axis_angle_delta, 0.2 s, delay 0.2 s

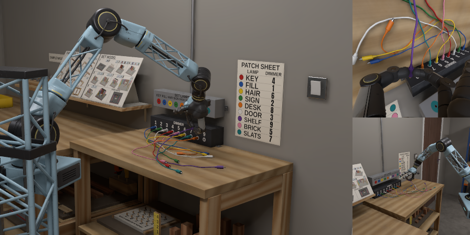R 740 -357 107, 41 25 -87, 52 72 46, 4, tips 0 -16 157, 30 127 155, 0 12 160, -30 126 155. Base. Camera -1297 -1089 573, 91 37 -19, 38 -93 1

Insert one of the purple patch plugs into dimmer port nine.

position: 4.9 2.2 -5.9; rotation: 0.33 -0.07 0.94 10.4; gripper: 0.0; thumb: 0.0 2.2 -1.6; index: 0.0 0.0 0.0; middle: 0.0 -3.4 -2.8; ring: 0.0 0.0 0.0
base: 0.0 0.0 0.0
